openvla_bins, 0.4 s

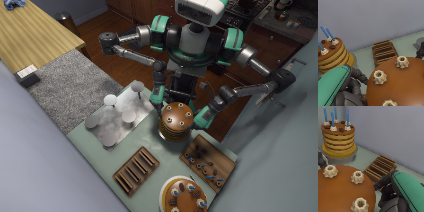R 34 18 762, 36 64 68, -50 75 -44, 57, tips 12 -2 124, 13 96 125, 6 44 72, -10 40 64, -22 39 59. L 155 81 728, -32 31 90, 52 -73 44, 57, tips 12 3 124, 13 -94 125, 6 -44 73, -10 -40 65, -21 -39 58. Base. Camera 887, 1 -50 -87

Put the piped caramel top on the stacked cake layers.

119 127 137 128 128 128 156 125 126 127 126 131 128 128 128 128 128 128 128 128 128 128 136 136 132 128 128 128 156 126 129 128 127 126 127 128 128 128 128 128 128 128 128 128 128 128 128
